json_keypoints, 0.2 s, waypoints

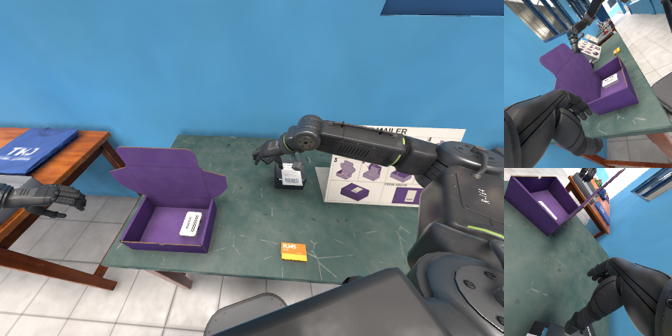R 508 -190 944, 20 -13 -97, 54 84 0, 78, tips 13 -6 105, 17 85 106, 3 85 105, -10 85 102, -23 84 88. L 498 415 931, 3 -21 -98, -14 97 -21, 40, tips 12 -13 104, 18 -66 105, 4 -66 105, -10 -66 102, -23 -68 92. Base. Camera 130 -21 1373, 65 -19 -74, -27 -96 0
{"right": {"points": [483.5, -175.1, 1060.7, 481.3, -231.8, 944.0, 534.1, -148.9, 944.2], "thumb": [13.0, -6.0, 104.6], "index": [17.3, 84.9, 105.6], "middle": [3.4, 84.8, 105.4], "ring": [-10.1, 85.4, 101.9], "little": [-23.2, 83.8, 88.0]}, "left": {"points": [494.6, 439.9, 1048.8, 493.6, 444.0, 925.1, 502.3, 385.6, 937.8], "thumb": [12.1, -12.7, 104.1], "index": [18.1, -65.6, 104.9], "middle": [3.6, -65.7, 105.5], "ring": [-10.4, -66.1, 102.0], "little": [-23.4, -67.8, 91.7]}, "base": [0.0, 0.0, 0.000]}

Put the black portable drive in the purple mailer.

{"right": {"points": [549.7, -207.0, 1040.1, 539.3, -261.8, 923.1, 603.7, -187.7, 923.8], "thumb": [13.1, -6.0, 104.7], "middle": [3.4, 85.0, 105.4], "ring": [-10.1, 85.6, 101.9], "little": [-23.3, 85.1, 87.8]}, "left": {"points": [494.5, 440.0, 1048.8, 493.5, 444.2, 925.1, 502.2, 385.8, 937.8], "thumb": [12.1, -12.8, 104.1], "index": [18.1, -64.9, 104.9], "middle": [3.6, -65.7, 104.7], "little": [-23.3, -67.9, 91.7]}}
